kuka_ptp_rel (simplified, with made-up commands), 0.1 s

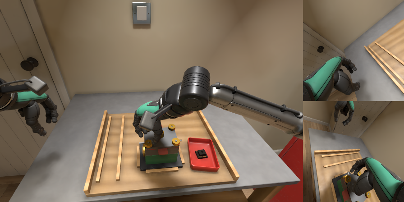R joints 77 44 -65 123 62 -76 34, 446 -28 156, 0 0 -100, 76 65 0, 31, tips 15 24 124, 24 70 125, 6 70 125, -10 40 66, -21 39 60. L joints 67 73 -48 126 62 -81 49, 482 257 185, 0 0 -100, -100 -1 0, 35, tips 15 -22 125, 24 -72 126, 7 -72 126, -10 -41 66, -21 -39 59. Torso joints 235. Base. Camera 152 -8 484, 82 -8 -57, -9 -100 1

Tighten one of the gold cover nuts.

R: PTP_REL {A1 -0.38, A2 0.25, A3 0.26, A4 -0.34, A5 1.18, A6 1.14, A7 -2.27}
R: GRIP(31.4)
L: GRIP(35.1)
